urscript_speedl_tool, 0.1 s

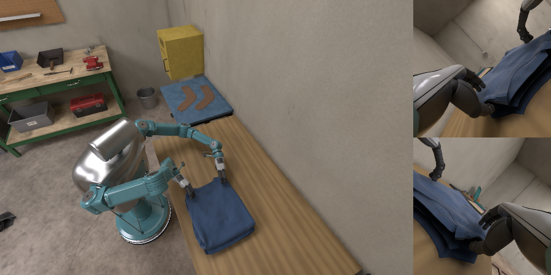R -112 1052 497, 36 82 -45, 51 -57 -64, 45, tips 15 16 124, 21 77 125, 4 75 125. L 74 1053 591, 14 82 -56, -18 58 80, 45, tips 15 -16 124, 21 -76 125, 4 -77 125. Base. Camera 1924, -1 75 67, 100 2 0

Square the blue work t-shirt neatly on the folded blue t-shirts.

speedl(in_tool([0.000, 0.011, 0.002, 0.00, 0.00, 0.00]), a=5) # right
rq_move(137) # right
set_thumb([0.000, 0.000, 0.000]) # right
set_index([0.000, 0.000, 0.000]) # right
set_middle([0.000, 0.000, 0.000]) # right
speedl(in_tool([-0.004, -0.009, 0.005, 0.00, 0.00, 0.00]), a=5) # left
rq_move(137) # left
set_thumb([0.000, 0.000, 0.000]) # left
set_index([0.000, 0.000, 0.000]) # left
set_middle([0.000, 0.000, 0.000]) # left
set_base([0.000, 0.000, 0.00])
